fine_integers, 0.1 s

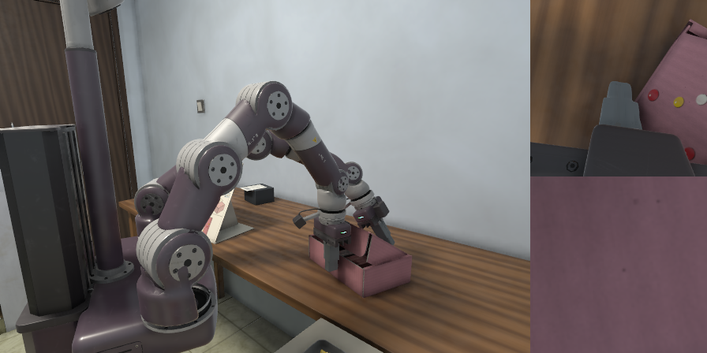R 454 -86 50, 1 0 -100, 3 -100 0, 0. L 647 -79 75, 39 -33 -86, -88 -42 -24, 0. Base. Camera 20 -713 446, 37 91 -20, 92 -38 -3
45439,-8572,4963,31399,469,79,0,64743,-7928,7474,24726,-16581,8075,0,0,0,0

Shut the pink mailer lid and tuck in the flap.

45915,-8556,4117,31429,608,-109,0,65480,-7981,6525,24818,-16486,8080,0,-6,14,0
